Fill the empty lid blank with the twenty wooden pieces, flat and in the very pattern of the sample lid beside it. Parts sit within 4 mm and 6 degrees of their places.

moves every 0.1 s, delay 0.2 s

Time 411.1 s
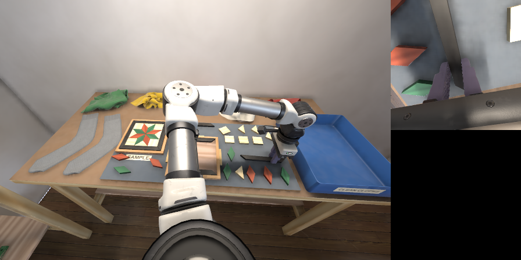C545 R581633335500600500510500599019e492561330

R500500500500500500497
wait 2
R500489500
R499479500500502500500
R491478500500509500500
R482486499500517500500
R471493498500524500500
R462497497500529500500
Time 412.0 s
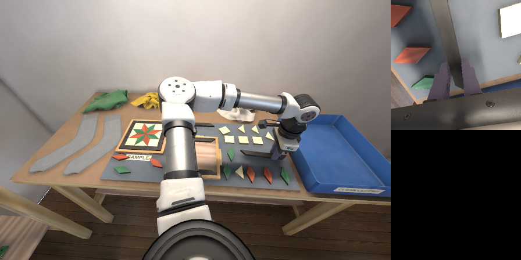C545 R578626335500600500522500597019e488558329

R456499496500531501500
R454500496500531501500
R453500496500530500500
R453500496500530500500
R453499496500531501500
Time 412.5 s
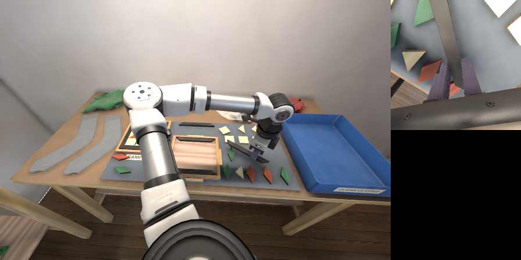C545 R555625334500600501569499572019e466559323

R453500496500531501500
R454500497500531501500
R456500497500531501500
R462502497500529501500
R469505497500526501500
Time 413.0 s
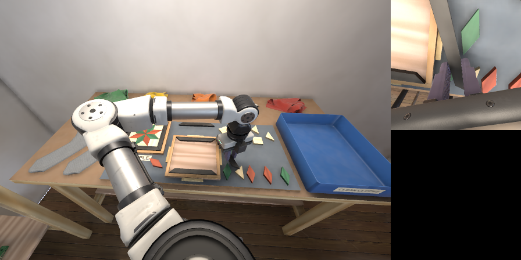C545 R529625332500600501598500519019e443564309

R479507498500520501500e484512486
R488507499500513501500
R495505500
hold
R500500500500500500500
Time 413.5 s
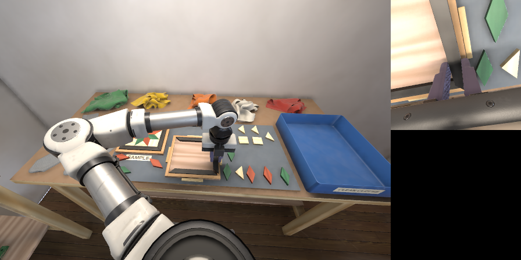C545 R521628331500600501600500494019e435569302

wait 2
R500502500499500500500
R499503500
R500504500
R500504500
R499503499
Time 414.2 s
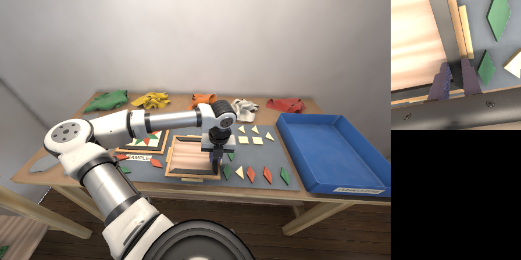C545 R521629331500600500600500494019e435569302

R498501499
R498500500499500500500
R499501501497500500500
R500501501
R500501502
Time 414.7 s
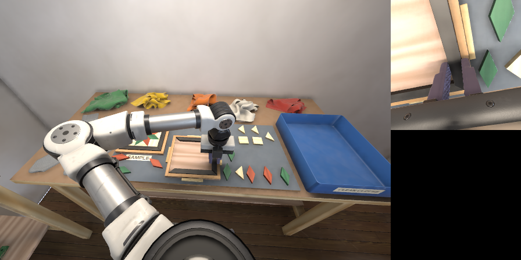C545 R520630331500600498600500494019e435570302

R500502501501500500500
R500504501503500500500
R501504500
R501503499501500500505
hold
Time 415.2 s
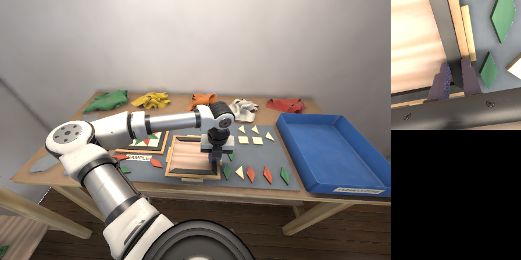C545 R520632331500600500600500494019e435570302

R501501499
hold
hold
hold
R499492503
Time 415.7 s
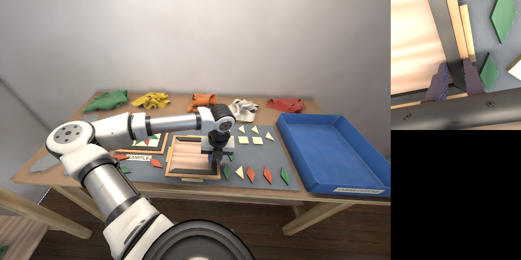C545 R521632331500600500600500494024e435571302

R499485506500498500504
R498481511500491500500
R497484518500482500500
R496490528500475500500
R495497536500470500500
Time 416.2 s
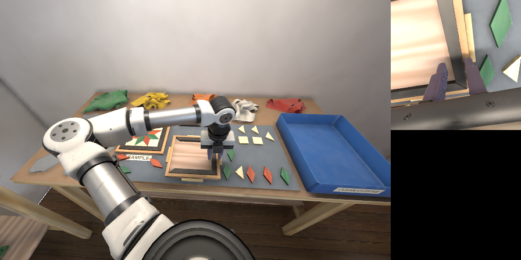C545 R520625337500600500599500511028e436567302

R494500541500469500500
R493501543500468500500
R494500544501468500500
R494501545501468500500
R494500545501469500500
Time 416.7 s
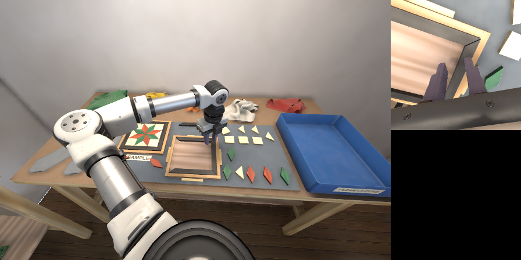C545 R517625356500600500581500559028e441565307

R493501544500469500500
R493501543500468500500
R494501542501468500500
R495503537501470500500
R496505529501474500500
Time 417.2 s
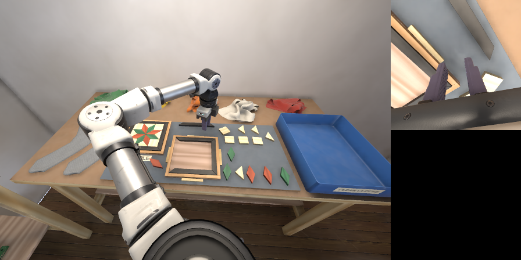C545 R514625379500600500536500593028e450565315

R497507519501480500500
R498508511501487501500
R499505505
R500502502500498500500
hold
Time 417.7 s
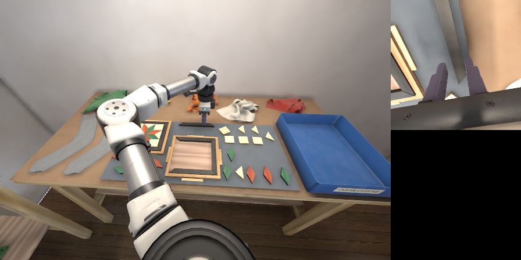C545 R512628388499600500506500600028e455567319

R500500500
R500501500
R500506500
R500511500500501500500
R500512500
R500510500
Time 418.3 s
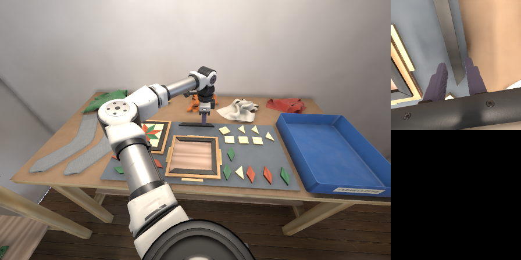C545 R512629389500600500505500600028e455568319

R500507499
R500504500
R500502500
hold
R500500500500500500488
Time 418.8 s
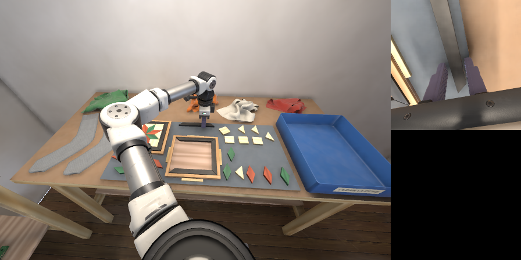C545 R512633389500600500506500600028e455569319

R500500500
hold
hold
hold
hold
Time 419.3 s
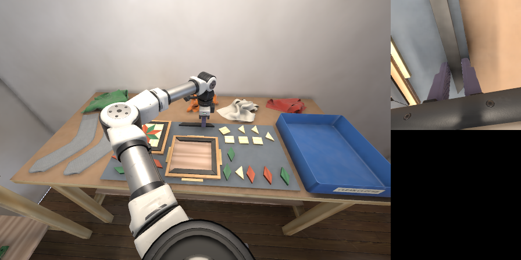C545 R512633389499600500506500600019e455569319

R500490500
R499480499500501500500
R495479492501509500500
R490486484500518500500
R483493474500525500500
R479497466500529500500
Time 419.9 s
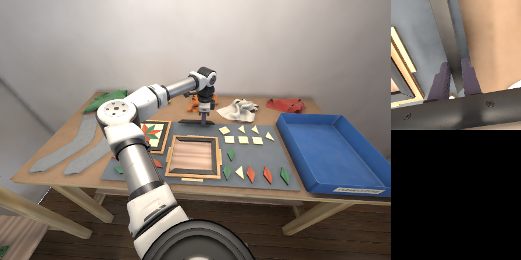C545 R511627386500600501514499599019e452566316

R476499459500531500500
R475499457499532500500
R474500457499532501500
R474500457499532501500
R474500457500532500500
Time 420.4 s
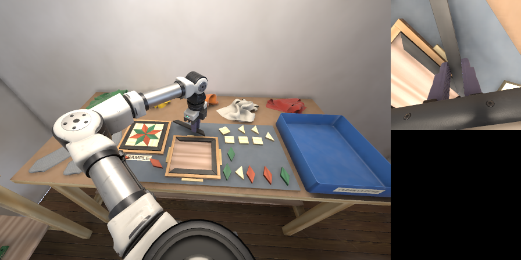C545 R498626365500600501567499574019e434565300

R474500457499532500500
R474500457499532500500
R476500459499531501500e478509458
R479502465500529501500
R483504472500527500500
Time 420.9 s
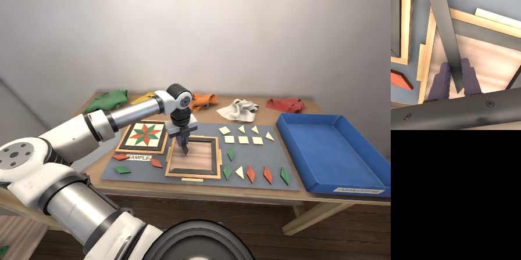C545 R486626345500600501595500531019e420568279

R488507481499520500500
R493508489499513500500
R497505495
R499502498500502501500
hold
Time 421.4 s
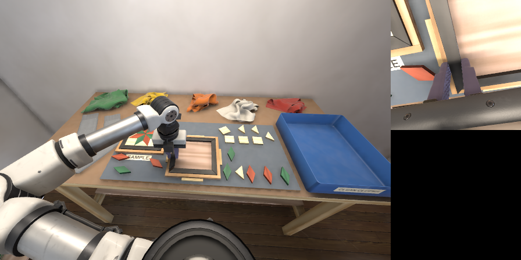C545 R479628334500600501600500495019e416571268

hold
R500501500499500500500
R500502499
R500503499
R500503500
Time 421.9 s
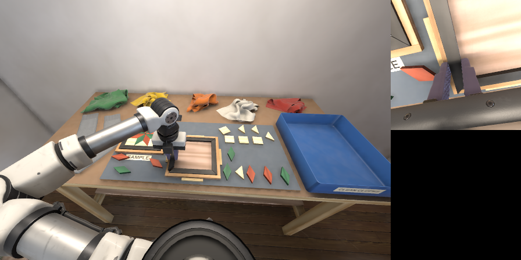C545 R479629334499600501600501494019e416571269

R501502500
R502501499
R502501499499500500500
R501502500497500500500
R500501501
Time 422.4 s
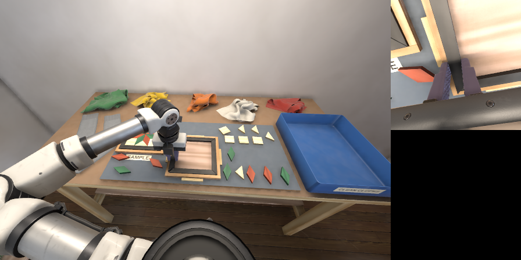C545 R479630334499600500600501494019e416571269

R500501502
R500502502502500500500
R500504501503500500500
R499504500
R499503499501500500505
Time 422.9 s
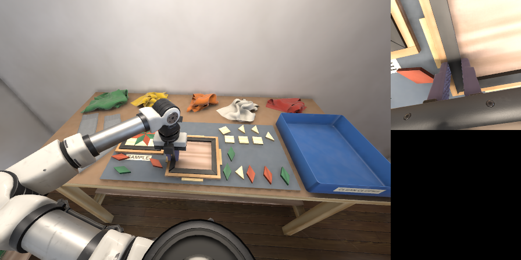C545 R479631334499600500600501494019e416572270

R499502499
hold
hold
hold
hold
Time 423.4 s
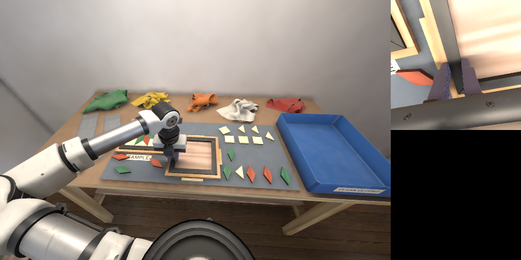C545 R479632334499600501600501494024e416572269

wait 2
R502492502
R505485504500500500526
R511482509500497500500
R518483514500494500500
R528489522500492500500
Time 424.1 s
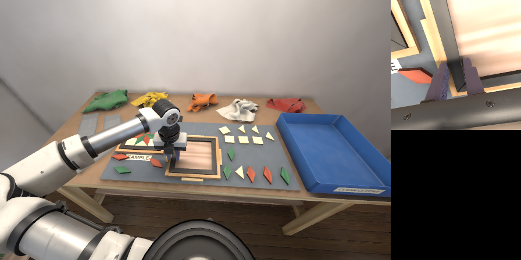C545 R481627336499600501600501496024e417570272

R537496528500490499500
R542501532500489499500
R544501533500489500500
R545500534500490500500
R545500534500490500500
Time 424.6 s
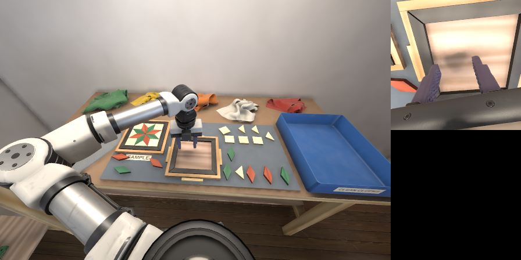C545 R498624348500600500599500511050e429566294

R545501534501489500500
R545501534501489500500
R544500534501490500500
R542501533501490499500
R537503529501490499500
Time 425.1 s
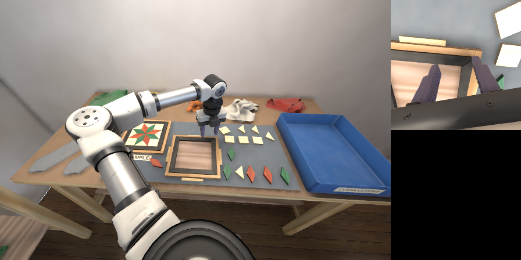C545 R522624366499600500595501530050e450565315

R530505523501491500500
R520507516500493500500
R511508509500496500500
R504505504
R501502501
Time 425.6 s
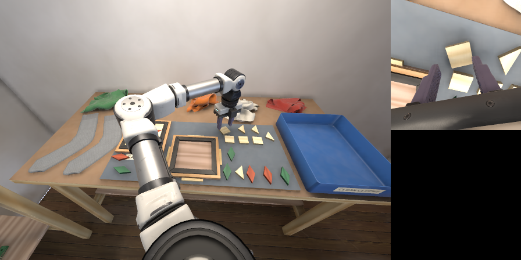C545 R537626377499600500590501544050e465567324

hold
hold
R500506499
R500511498500499499500
R499513498
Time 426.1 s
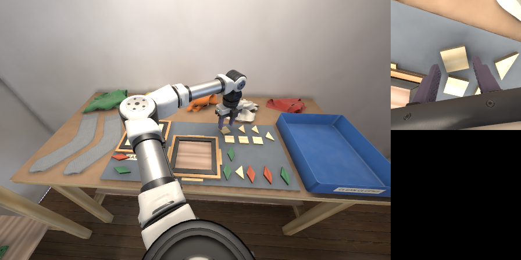C545 R538628378499600501590500545050e465568324

R499511500
R500507500
R500504500
R500502500
hold
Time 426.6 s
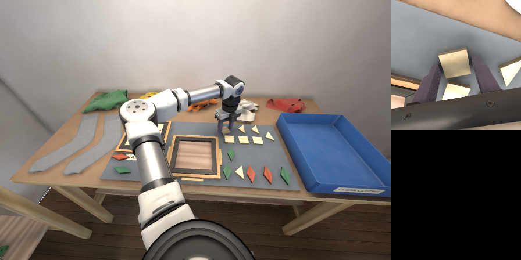C545 R538633377500600500589500545050e465570324

R500500500500500500488
hold
R500500500
hold
hold
hold
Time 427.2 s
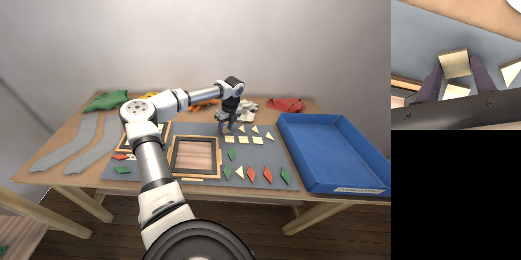C545 R538633378500600500589500545041e465571324

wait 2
R500490500
R498480499500501500500
R489478495500504500500
R478484490500508500500
R465491483500512500500
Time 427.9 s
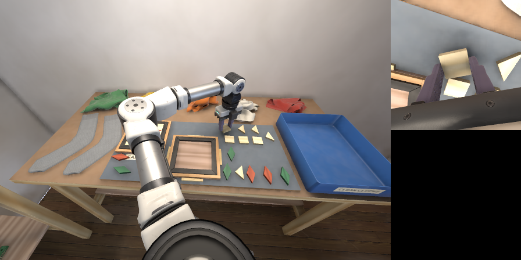C545 R535626376500600501591500542041e463567323

R454497478500514500500
R447499474500515500500
R444500473499515500500
R444500472499515501500
R446501473499515501500
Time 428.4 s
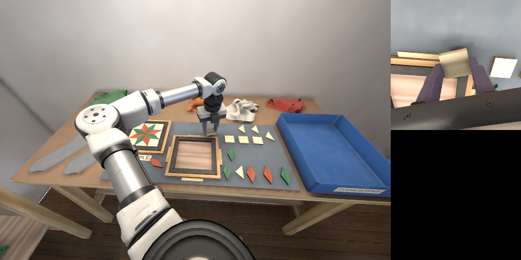C545 R510625364501600501598499518041e442566308

R454502477500514500500
R463504482500513500500
R475507488499509500500
R485508493499506501500
R494505497
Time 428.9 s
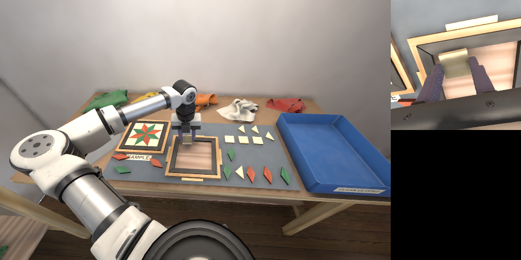C545 R490627355501600500600499496041e426568290

hold
R500500500
hold
R500500500497500500500
R499501501483500500500
R499501501471501500500
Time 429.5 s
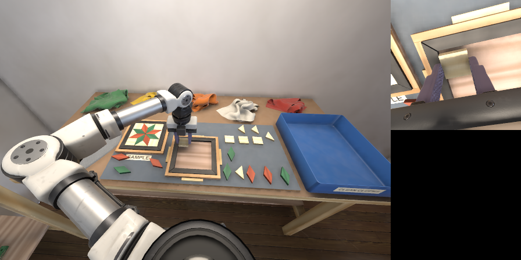C545 R489628354500600500600500494041e426569290

R500502501476501500500
R501503500
R498504501
R497504503
R498503503
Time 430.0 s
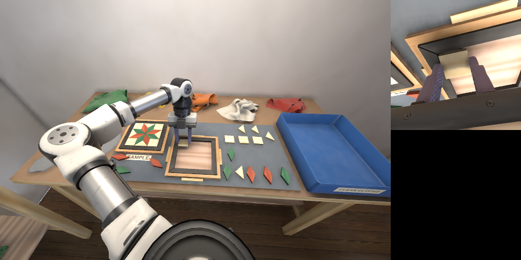C545 R489629355500596471600498494041e433570300

R499502501500500500510
R500501501500500500505
hold
hold
hold
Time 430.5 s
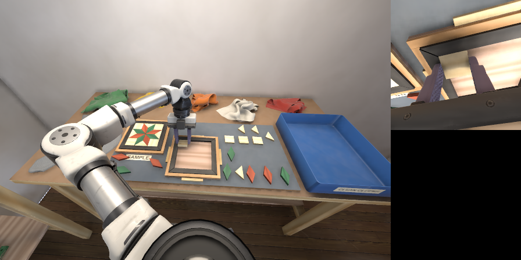C545 R488630355500595470600498494041e434571301

hold
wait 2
R502492500
R507485501501500500504
R515485503503500500500
R525491504505500500500
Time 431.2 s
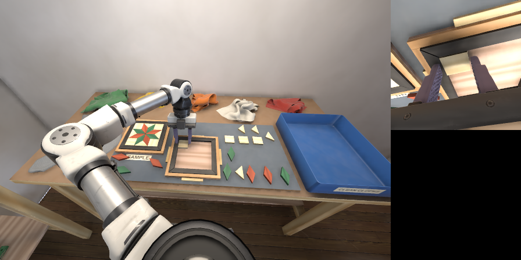C545 R489628355500596471600498494046e434569301

R538496506507500500500
R549498507508500500500
R557500508508500500500
R559501509509500500500
R559501509509500500500
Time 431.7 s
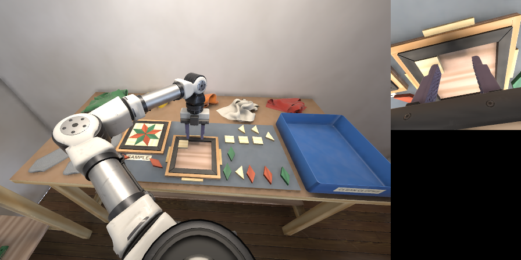C545 R507624358500598481600499494050e443567309

R557501508509500499500
R550502508508500499500
R540504506507500499500
R527507504506500500500
R516508503504500500500
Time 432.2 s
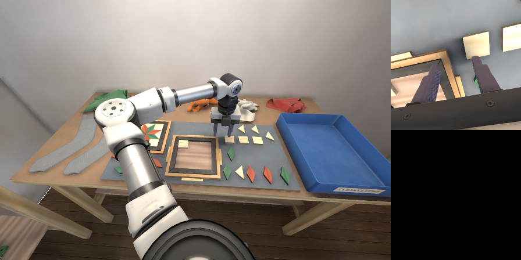C545 R536625362500600496600500494050e459566320

hold
hold
R500500500
hold
R500501500
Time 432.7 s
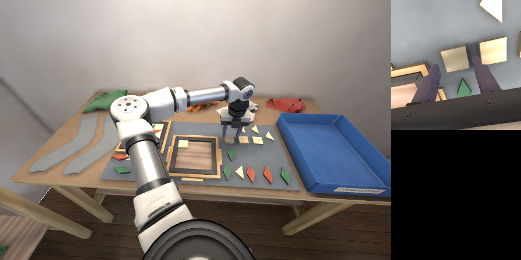C545 R542627363500600500600500494050e461566322

R499505499500500499500
R499510498
R500512499
R500511500
R500507500
R500504500
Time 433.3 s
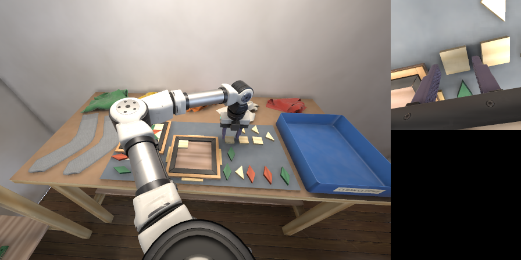C545 R542631363501600500600499494050e461569322

R500502500
hold
R500500500500500500488
hold
hold
